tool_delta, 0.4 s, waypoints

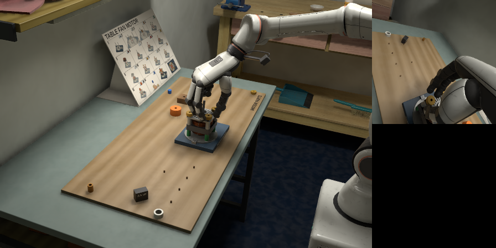R 101 632 1163, -1 100 -2, -96 -1 -29, 29, tips 21 41 177, 33 91 178, 9 92 178, -14 57 92, -31 57 82. Base. Camera 766, 2 50 86, 100 -4 0

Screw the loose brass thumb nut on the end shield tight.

R491514500500500500501t500500500i500500500m500500500r500500501l500499502 B500500500
